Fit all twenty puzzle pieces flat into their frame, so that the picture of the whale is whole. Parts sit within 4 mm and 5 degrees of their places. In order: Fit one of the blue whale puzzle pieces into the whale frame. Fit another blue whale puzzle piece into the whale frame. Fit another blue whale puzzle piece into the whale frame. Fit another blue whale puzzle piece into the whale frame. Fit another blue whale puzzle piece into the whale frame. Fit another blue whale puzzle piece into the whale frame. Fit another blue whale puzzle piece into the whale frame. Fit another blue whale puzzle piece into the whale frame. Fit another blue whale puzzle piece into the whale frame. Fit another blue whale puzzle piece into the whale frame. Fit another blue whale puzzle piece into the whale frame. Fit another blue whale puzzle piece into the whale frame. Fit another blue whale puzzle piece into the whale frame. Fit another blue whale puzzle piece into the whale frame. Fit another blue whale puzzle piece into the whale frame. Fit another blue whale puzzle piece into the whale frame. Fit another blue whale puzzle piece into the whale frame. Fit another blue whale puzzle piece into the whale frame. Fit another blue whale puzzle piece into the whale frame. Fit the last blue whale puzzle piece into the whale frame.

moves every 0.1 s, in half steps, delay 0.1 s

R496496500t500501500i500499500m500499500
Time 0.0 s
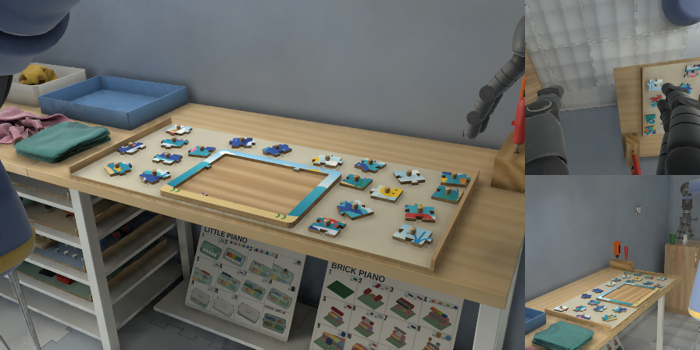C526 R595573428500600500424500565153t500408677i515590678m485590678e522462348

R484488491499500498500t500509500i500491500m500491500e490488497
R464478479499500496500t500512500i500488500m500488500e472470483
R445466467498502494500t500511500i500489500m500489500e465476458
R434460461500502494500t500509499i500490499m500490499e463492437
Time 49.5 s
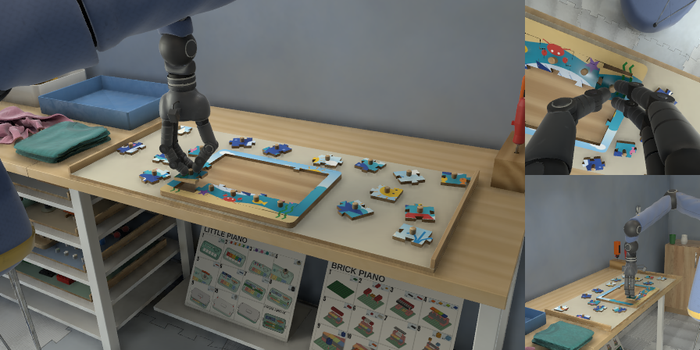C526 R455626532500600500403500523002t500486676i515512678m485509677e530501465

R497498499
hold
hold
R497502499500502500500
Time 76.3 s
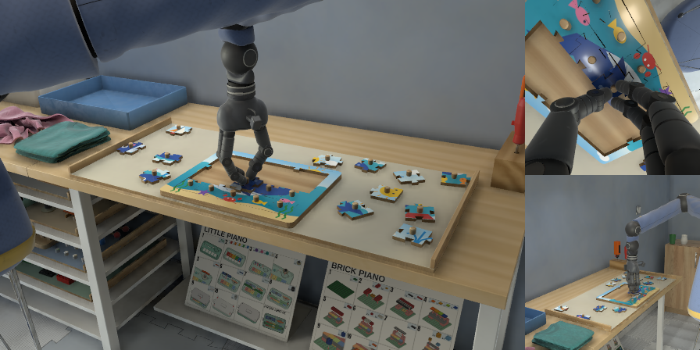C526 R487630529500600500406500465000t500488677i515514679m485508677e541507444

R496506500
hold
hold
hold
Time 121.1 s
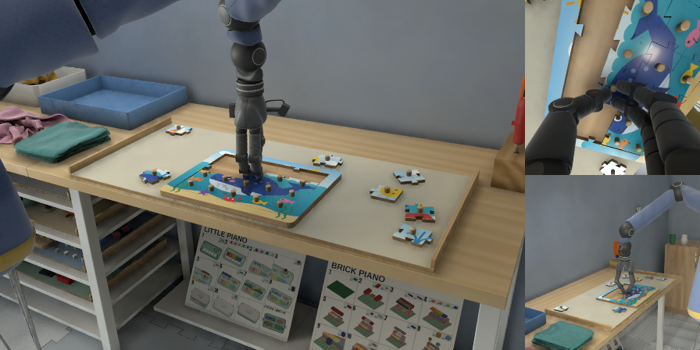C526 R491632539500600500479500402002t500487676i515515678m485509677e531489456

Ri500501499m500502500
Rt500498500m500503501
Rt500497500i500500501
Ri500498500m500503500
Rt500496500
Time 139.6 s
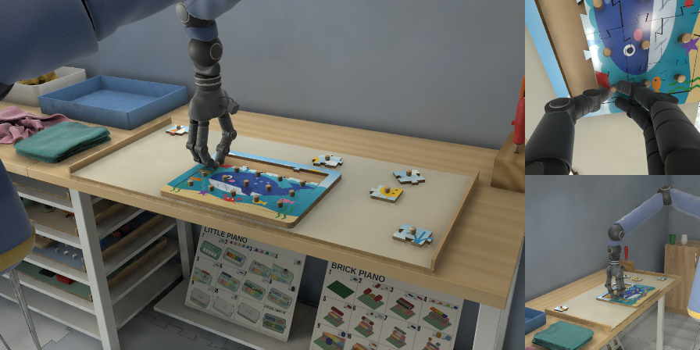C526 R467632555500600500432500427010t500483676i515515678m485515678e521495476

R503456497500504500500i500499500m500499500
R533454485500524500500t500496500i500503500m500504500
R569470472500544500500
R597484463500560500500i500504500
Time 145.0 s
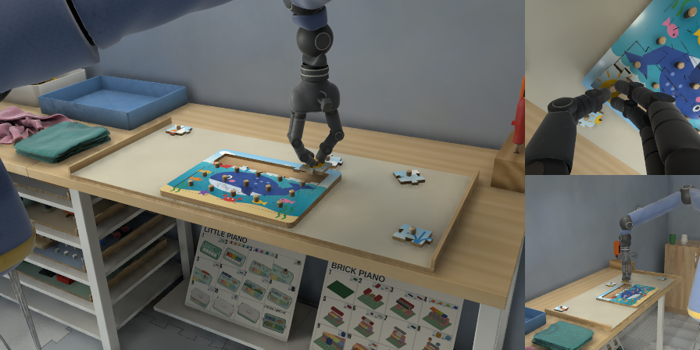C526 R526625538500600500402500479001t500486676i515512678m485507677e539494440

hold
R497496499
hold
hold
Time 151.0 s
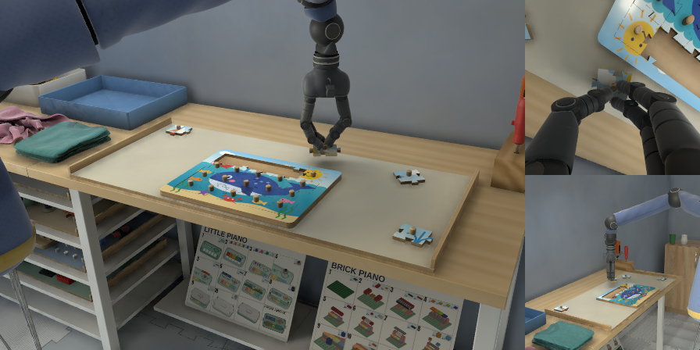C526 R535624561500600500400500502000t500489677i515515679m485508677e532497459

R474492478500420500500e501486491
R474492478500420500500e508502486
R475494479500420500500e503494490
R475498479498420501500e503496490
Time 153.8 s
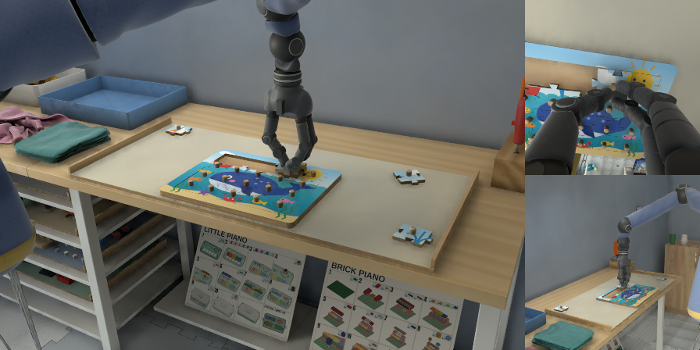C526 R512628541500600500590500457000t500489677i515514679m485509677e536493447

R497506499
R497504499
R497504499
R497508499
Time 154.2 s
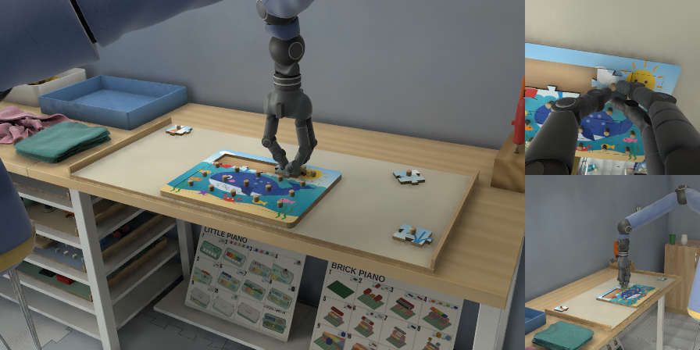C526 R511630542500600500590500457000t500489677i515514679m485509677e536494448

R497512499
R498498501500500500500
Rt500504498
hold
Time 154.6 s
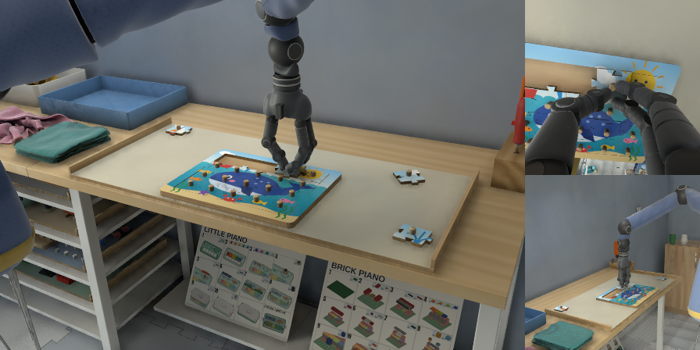C526 R511630541500600501590500457000t500488677i515514678m485509677e537495448

hold
hold
hold
R497496499
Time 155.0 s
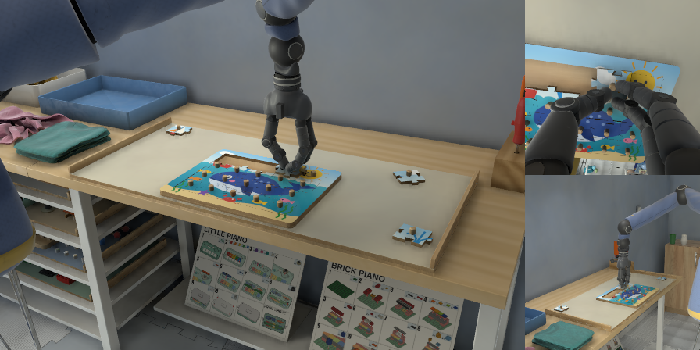C526 R512630542500600501590500457000t500489677i515514678m485509677e537495448

R497492499t500505498
R497488499t500504499
R496486500
Rt500503499
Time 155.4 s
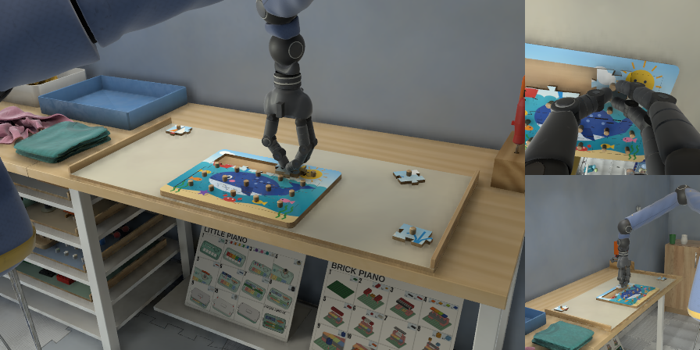C526 R512629541500600500590500457000t500489677i515514679m485509677e537494447

hold
hold
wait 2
R499496498
hold
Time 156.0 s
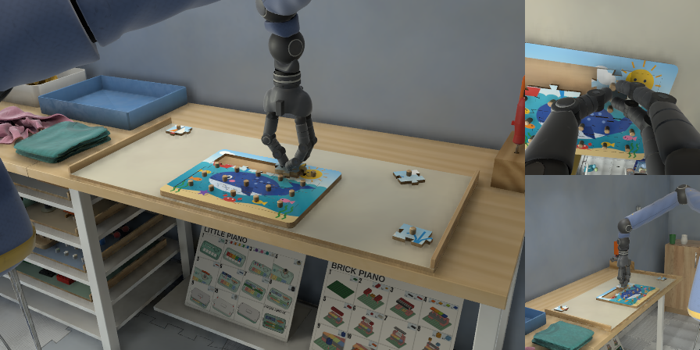C526 R511628541500600500590500457000t500489677i515514679m485509677e536494447

hold
hold
R496500500499504498500
R495504498499508498500
R497506497500508500500
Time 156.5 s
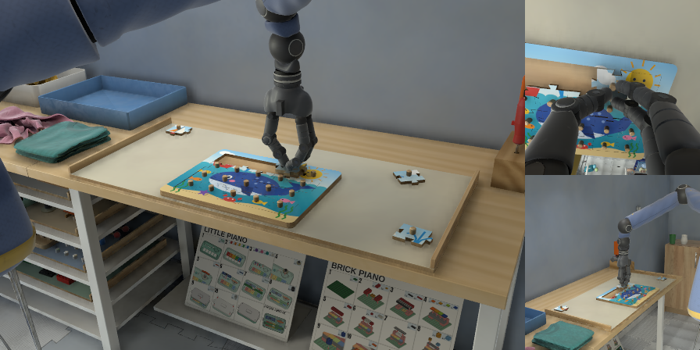C526 R512628541500600500590500457000t500489677i515514679m485509677e536494447

R499506498
R498504501
R496504501
R496506501
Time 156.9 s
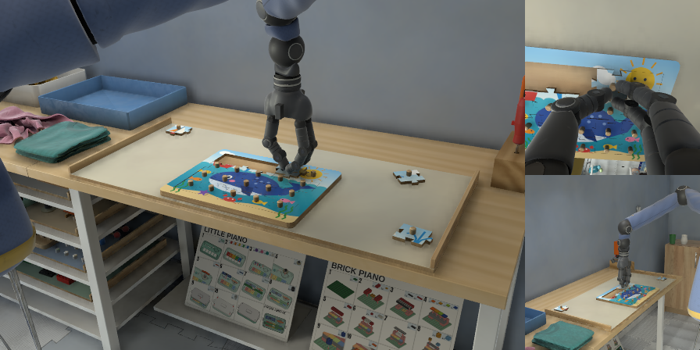C526 R512630541500600500588500453000t500489677i515514679m485509677e537495447

R497508499
R497506499
hold
hold
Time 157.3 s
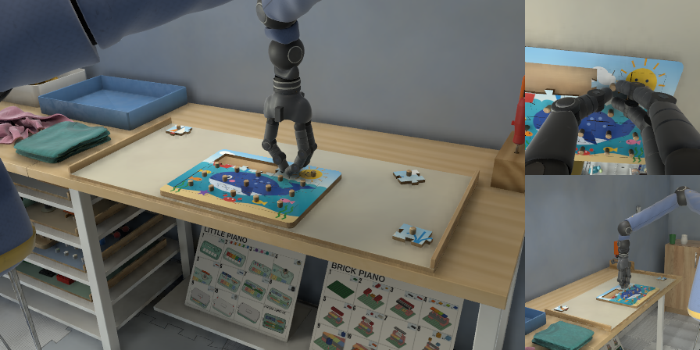C526 R511632541500600500588500453000t500489677i515514679m485509677e537496448

Rt500498500i500502500m500502500
hold
hold
Rt500498500i500502500m500502500
Rm500502500
Rm500502500
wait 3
R497476499t500498500i500500501m500501500
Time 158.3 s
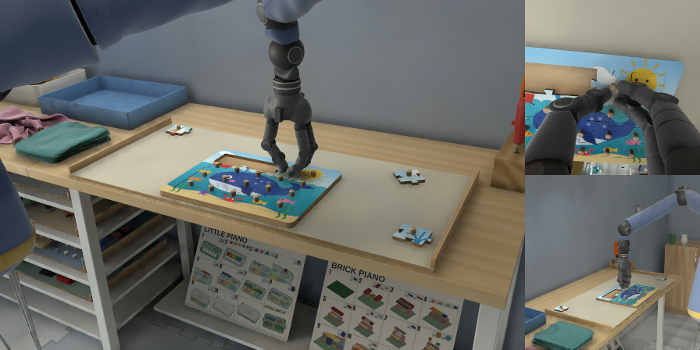C526 R511632541500600500588500453004t500488676i515516678m485513677e537496448

R506454498500504500500t500500501i500499500m500499500
R537454497500522500500t500494500i500504500m500505500
R577468495500544500500t500493500m500506500
R608486491500560500500i500504500m500506501e515514471
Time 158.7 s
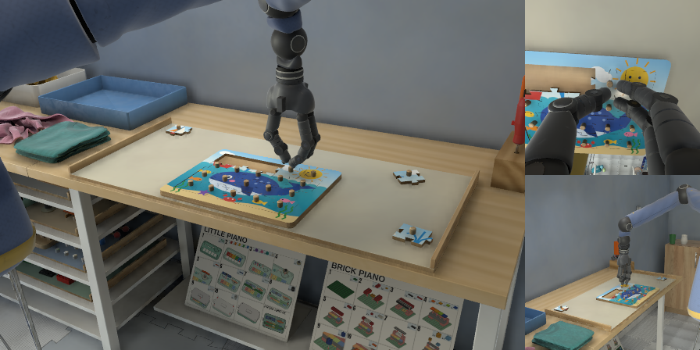C526 R515625541500600501585500447006t500486677i515516678m485513677e537493444

R621494491498568501500
R625496491499572498500
R625496491499572498500t500499500m500501500
R627496491499572498500
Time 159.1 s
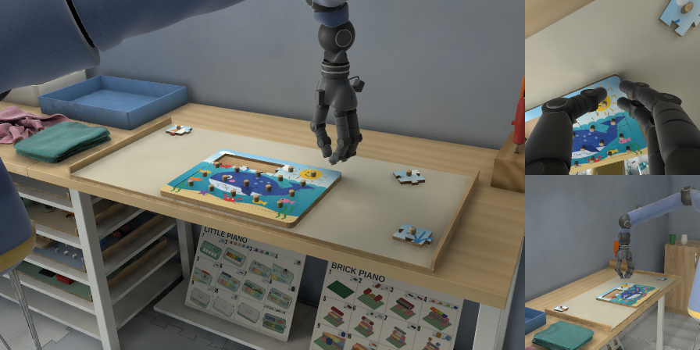C526 R537624539499600500555500417017t500479676i515520678m485519678e541497438

R624498490501570497500
R614504491500566496500
R600510492499558496500e500530517
R567518496499540498500e499528520
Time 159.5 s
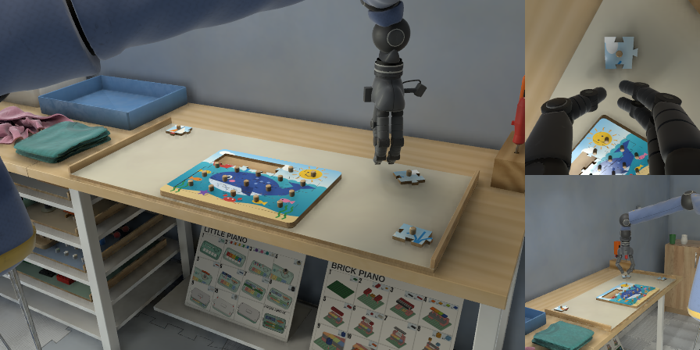C526 R568624536499600500499500400019t500479677i515520678m485519678e543504436

R536518499501520497500
R513512500501508497500
hold
hold
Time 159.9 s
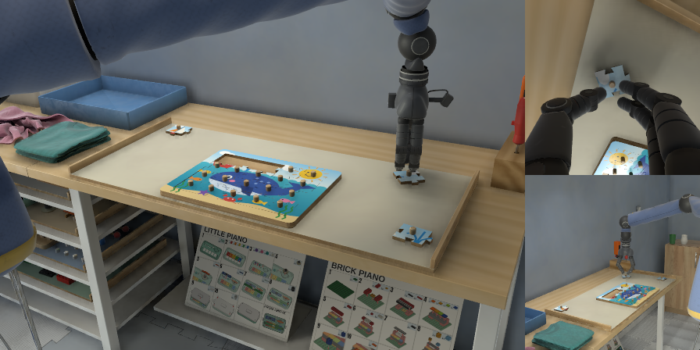C526 R578628536499600500479500402019t500479677i515520678m485519678e543508438

hold
R496496501499500498500
hold
R498502501t500505500i500494500m500495500
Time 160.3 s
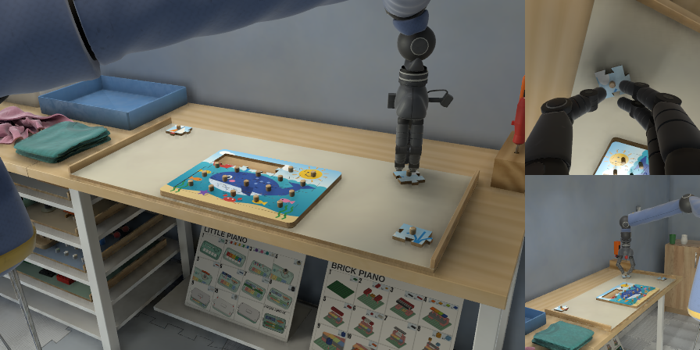C526 R578628536500600500479500402019t500479677i515520678m485519678e543508438

R498510501
R498514501t500505500i500494500
R498516501t500505500i500494499m500495500
R497514499t500505500i500494499m500495500
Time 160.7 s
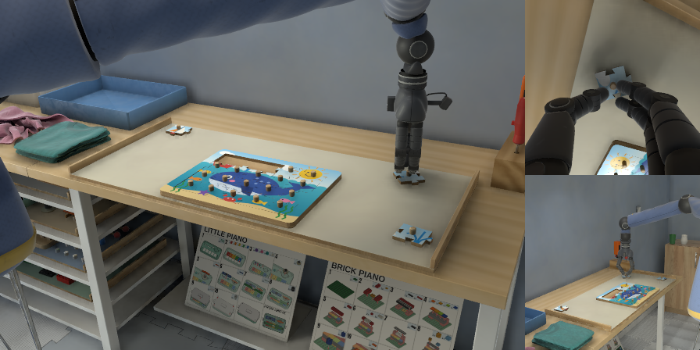C526 R578631536500600500479500402009t500483677i515515679m485515678e543509438

R497510499t500505500i500494500m500495500
Rt500499500i500499500m500495500
Rt500502499i500498499m500499500
Rt500504498i500496498m500499499
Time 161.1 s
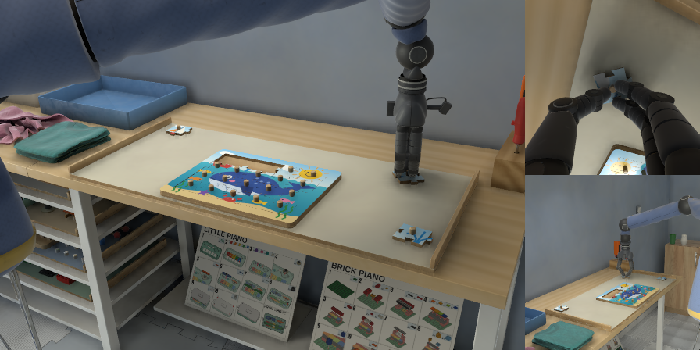C526 R578633536500600500479500402003t500486677i515512679m485510678e543510439

Rt500506498m500499499
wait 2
R497474499t500504499
R491450499500502500500
R460444507500508500500
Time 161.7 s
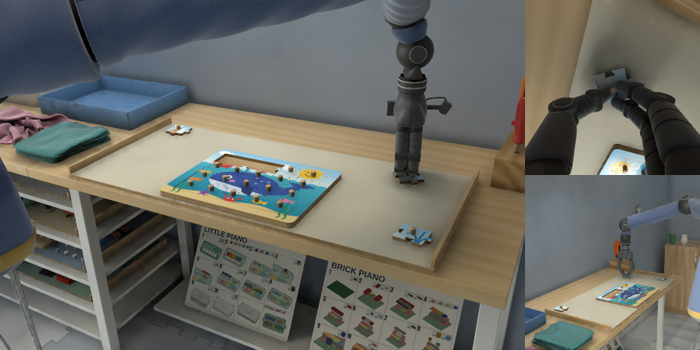C526 R578632536500600500479500402002t500487677i515513679m485509677e543510439

R424456514500516500500
R393474521500524500500e497490503
R376490523500528500500
R371496525498528501500
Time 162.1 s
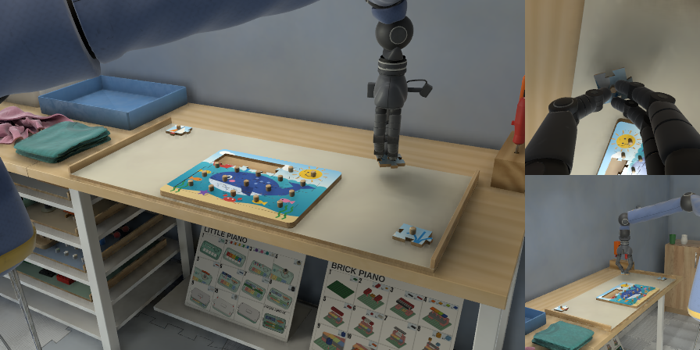C526 R564623539501600501468501405002t500487677i515513679m485508677e543505436

R371496525499528503500e489494532
R371498525501528502500i500494498e484484538
R370496523501528502500e485494540
R370498523501530502500e485504544
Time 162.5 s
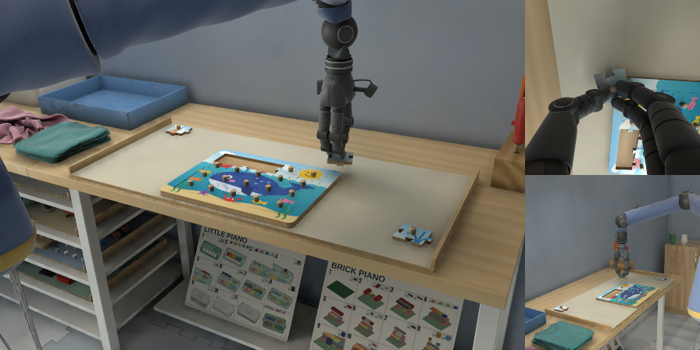C526 R537623545501600500448501414002t500487677i515513679m485508677e541502442

R374498524501530502500e479494551
R383502523499526503500e472480555
R394504520499522503500e475492552
R424510514501516502500
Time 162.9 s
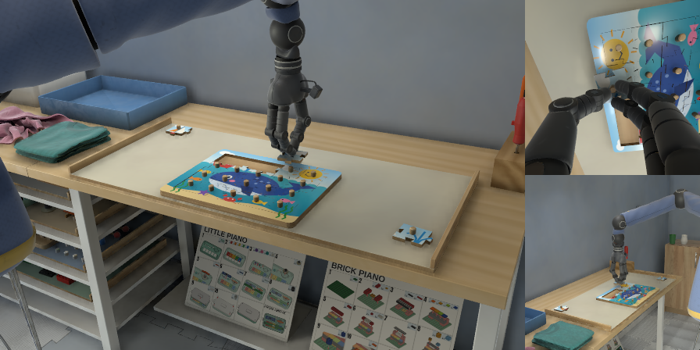C526 R510623550501600500431501427002t500487677i515513679m485508677e536499452

R455516506500510500500
R482512503
R494502502501502502500
R497496499
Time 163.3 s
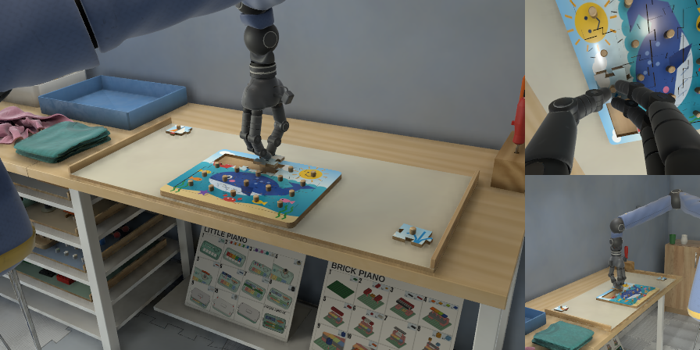C526 R499626552501600500425500434002t500487677i515513679m485508677e534501458

hold
hold
hold
R498500501
R500504500500498500500
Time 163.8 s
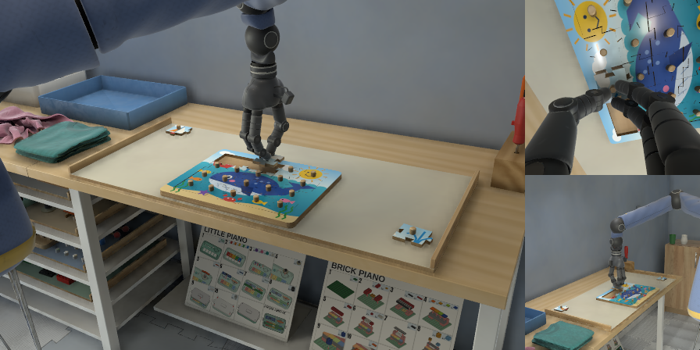C526 R499626552500600500425500434002t500487677i515513679m485508677e534501457

R499506498
R499508498
R499508498499498498500
R497508499
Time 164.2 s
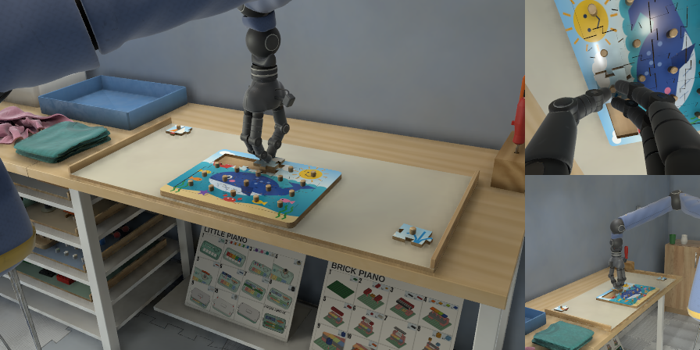C526 R499628552500600500426500433002t500487677i515513679m485508677e534502457

R497506499500500500500
R497506499
R498504501
R498506501
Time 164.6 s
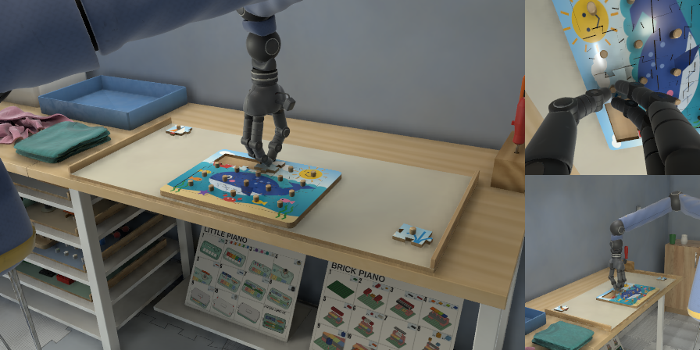C526 R499630552500600500426500433002t500487677i515513679m485508677e534504458

R498506501
R497506499
R497504499
hold
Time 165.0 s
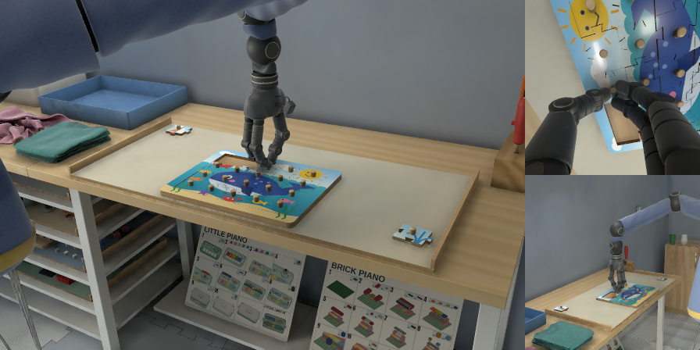C526 R499632552500600500426500433002t500487677i515513679m485508677e534505458

hold
Rt500498500i500502500m500502500
hold
hold
Rt500498500i500502500m500502500
Rm500502500
Rt500498500i500502501m500502500
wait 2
Rt500497501i500500501m500503501
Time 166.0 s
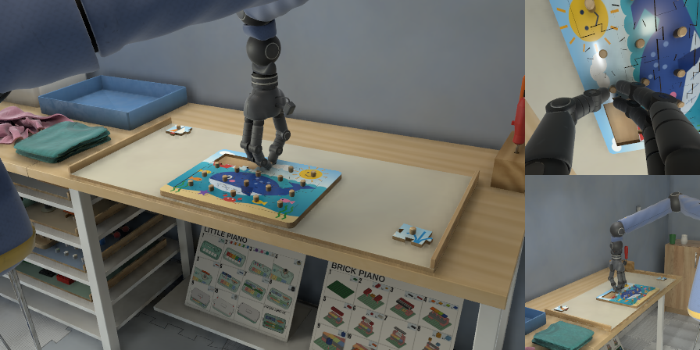C526 R499632552500600500426500433007t500484676i515514678m485512677e534505458

Rt500497500
Ri500501501
R498500501m500502501
R498496501t500498500i500506499m500505500
R498476501t500497500i500508499m500505500
R500456496t500498500
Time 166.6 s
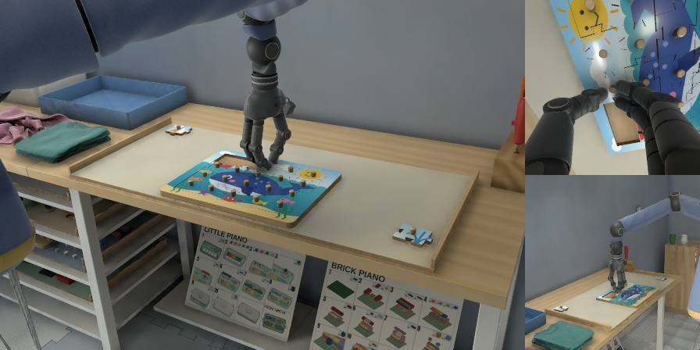C526 R499632552500600500426500433012t500481676i515515679m485516678e534505458

R521456471i500503500e512474463
R545470443e524480438
R565484424i500499500e532490415
R576492412
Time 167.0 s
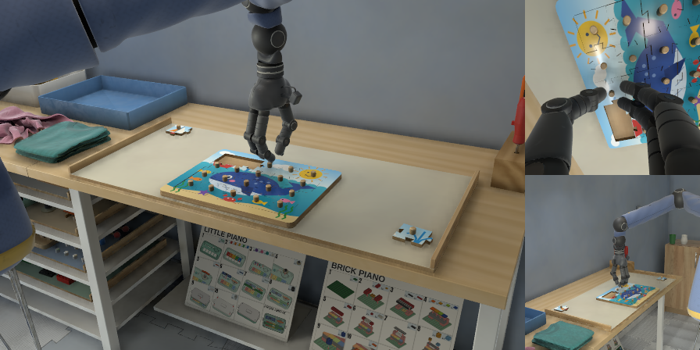C526 R503625548500600500426500433019t500479676i515521678m485519678e537499450

R579496408
R576496407
R575496410e523504402
R577496409e518502401
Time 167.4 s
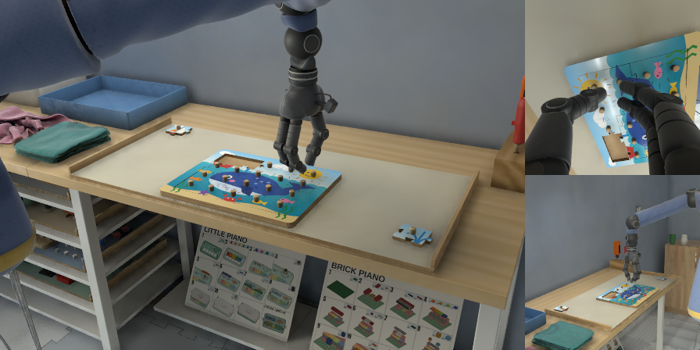C526 R521624526500600501426500433019t500479676i515520678m485520678e544500427

R577498409e515506403
R579498408e512512401
R579498408e507512405
R579496408e503512407
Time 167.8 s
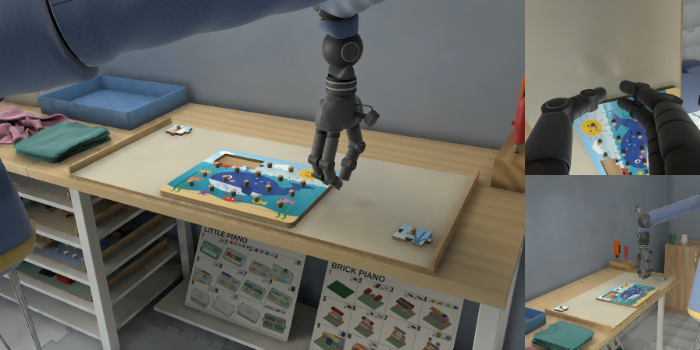C526 R538624506500600501426500433019t500479676i515520678m485520678e547501404

R577496409e500514410
R575498410e498516415
R568504419e497518424
R557512429e497522441
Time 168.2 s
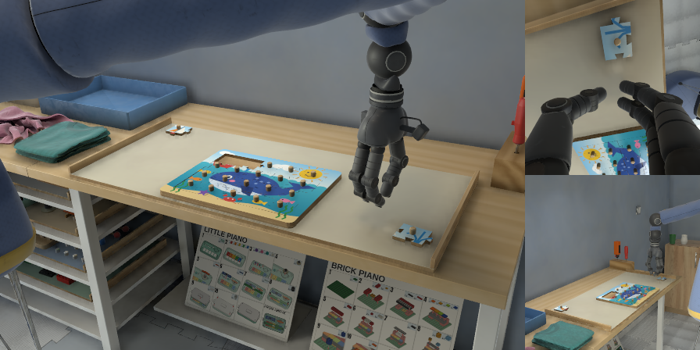C526 R554624488499600501426500433019t500479676i515520678m485520678e547503383

R538518454e499518468
R521520475
R507512491
hold
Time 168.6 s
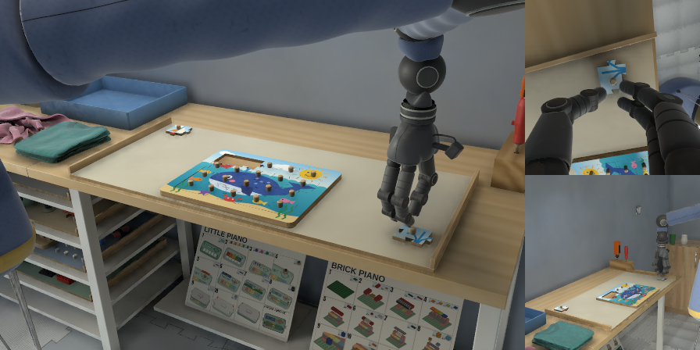C526 R565628475499600500426500433019t500479676i515520678m485520678e547506374

hold
hold
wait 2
R496496501
hold
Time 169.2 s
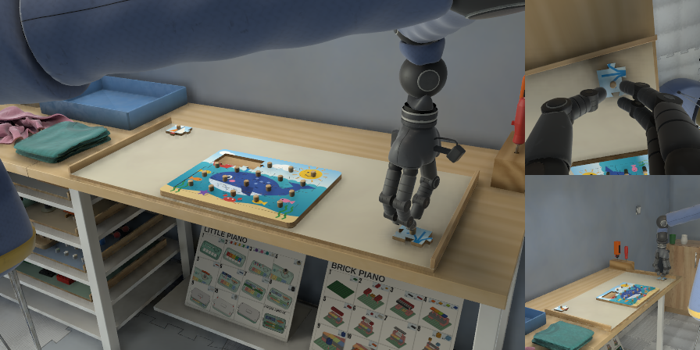C526 R566629474500600500426500433019t500479676i515520678m485520678e547506374

hold
hold
R498504501t500505500i500496500m500495500
R500512500
R499518498i500496500m500495500
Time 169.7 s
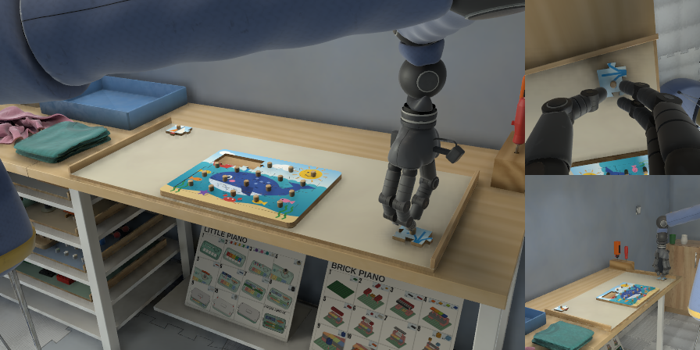C526 R565630475500600500426500433015t500481676i515519678m485518678e547507375

R497516499t500505500i500496500m500494500
R497510499t500504500i500496500m500495500
R497504499t500504500i500496500m500494500
Rt500502500i500499500m500494499
